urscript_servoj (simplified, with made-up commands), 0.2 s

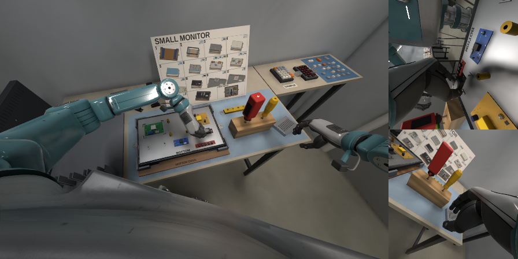R joints 33 76 -45 123 49 -39 29, 456 -292 125, 15 7 -99, 89 41 17, 34, tips 15 23 125, 21 72 125, 4 71 125. L joints 54 36 -65 91 106 -67 -127, 427 62 66, 31 -54 -78, 86 50 0, 8, tips 16 -30 124, 16 -62 125, 6 -45 63. Torso joints 329. Base. Head 16 58. Camera 127 19 562, 51 14 -85, 27 -96 0
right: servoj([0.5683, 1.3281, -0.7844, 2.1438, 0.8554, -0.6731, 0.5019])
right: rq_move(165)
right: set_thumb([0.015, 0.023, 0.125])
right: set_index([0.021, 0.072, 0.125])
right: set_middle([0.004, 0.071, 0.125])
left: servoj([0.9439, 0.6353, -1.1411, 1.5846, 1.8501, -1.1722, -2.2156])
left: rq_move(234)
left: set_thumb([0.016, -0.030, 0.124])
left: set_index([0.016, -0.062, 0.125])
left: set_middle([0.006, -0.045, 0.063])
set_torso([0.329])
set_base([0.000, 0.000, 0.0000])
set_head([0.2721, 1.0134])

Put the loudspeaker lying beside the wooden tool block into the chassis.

right: servoj([0.5689, 1.3276, -0.7844, 2.1436, 0.8554, -0.6742, 0.5016])
right: rq_move(164)
right: set_thumb([0.015, 0.022, 0.125])
left: servoj([0.9357, 0.6306, -1.1442, 1.5741, 1.8436, -1.1687, -2.2245])
left: rq_move(255)
left: set_thumb([0.016, -0.045, 0.119])
left: set_index([0.018, -0.048, 0.121])
left: set_middle([0.006, -0.044, 0.063])
set_base([0.000, 0.000, 0.0001])
